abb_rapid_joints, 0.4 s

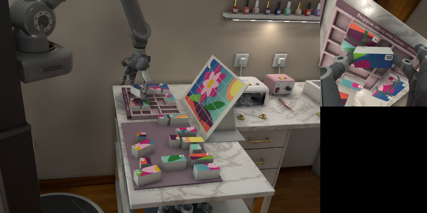R joints -7 47 -6 110 4 29 -99, 563 11 112, 0 0 -100, 11 99 0, 81, tips 0 -53 176, 30 95 176, 0 51 178, -30 94 176. Torso joints 869. Base. Camera -403 -1050 717, 66 61 -44, 70 -71 6
MoveAbsJ [-6.6,46.7,-6.5,109.5,4.5,28.5,-99.5], vmax, fine, tool0;
g_MoveTo 80.6;
Set_thumb [0.0,-53.3,175.6];
Set_index [30.3,95.0,176.4];
Set_middle [0.0,50.5,177.8];
Set_ring [-30.3,94.4,175.9];
Set_torso [868.9];
Set_base [0.0,0.0,0.0];

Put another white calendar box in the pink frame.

MoveAbsJ [-18.0,54.5,-12.8,92.5,8.1,40.3,-78.6], vmax, fine, tool0;
g_MoveTo 65.0;
Set_thumb [0.0,-43.0,175.4];
Set_index [30.3,95.6,176.0];
Set_middle [0.0,33.4,175.9];
Set_ring [-30.3,94.7,175.6];
Set_base [0.1,0.0,0.0];
